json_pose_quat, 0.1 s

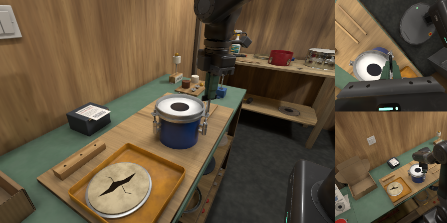R 437 -82 1017, 0 0 -100, -84 54 0, 7. Base. Camera 269 395 1230, 48 -72 -49, -82 -57 2
{"arm": {"position": [0.437, -0.082, 1.017], "rotation": [0.001, 0.478, -0.878, 0.001], "gripper": 0.007}, "base": [0.000, 0.000, 0.000]}

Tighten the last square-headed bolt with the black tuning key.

{"arm": {"position": [0.438, -0.082, 1.017], "rotation": [-0.002, 0.247, -0.969, -0.001], "gripper": 0.001}}
